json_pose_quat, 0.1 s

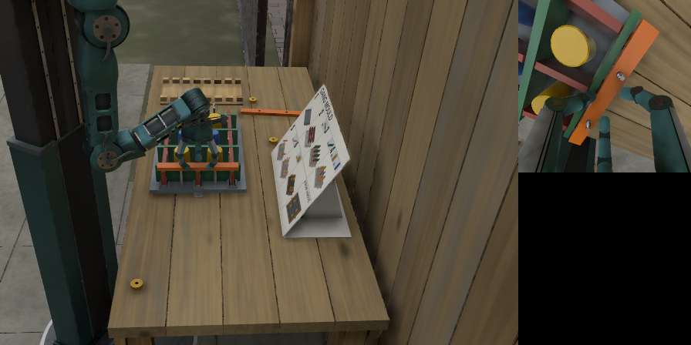R 190 224 100, 2 -1 -100, 48 -88 2, 47, tips 0 -24 154, 31 18 153, -31 18 153. Base. Camera 889 -981 1054, -31 75 -58, 91 41 5
{"arm": {"position": [0.190, 0.224, 0.100], "rotation": [0.006, 0.969, 0.247, 0.010], "gripper": 0.047, "thumb": [0.000, -0.024, 0.154], "index": [0.031, 0.018, 0.153], "middle": [-0.031, 0.018, 0.153]}, "base": [0.000, 0.000, 0.000]}

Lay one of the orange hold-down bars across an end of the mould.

{"arm": {"position": [0.204, 0.217, 0.119], "rotation": [0.004, 0.976, 0.217, 0.006], "gripper": 0.066, "thumb": [0.000, -0.039, 0.153], "index": [0.037, 0.021, 0.153], "middle": [-0.038, 0.022, 0.152]}}
